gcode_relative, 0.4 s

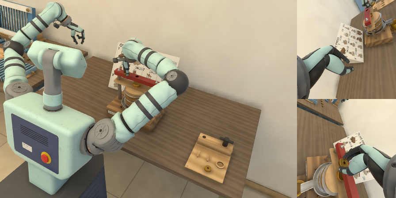R 508 -56 1078, -1 0 -100, 76 64 -1, 24, tips 13 22 104, 20 58 105, 5 58 105. L 579 303 1119, -1 0 -100, -65 76 1, 6, tips 13 -26 104, 13 -53 105, 6 -36 62. Base. Camera -354 -600 1720, 71 34 -62, 47 -88 5

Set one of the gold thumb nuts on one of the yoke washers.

T1 G91 G1 X35.7 Y68.8 Z11.3 A-0.3 B0.0 C0.0 S9.0
T2 G91 G1 X0.0 Y0.6 Z-0.2 A0.0 B0.0 C0.0 S6.8
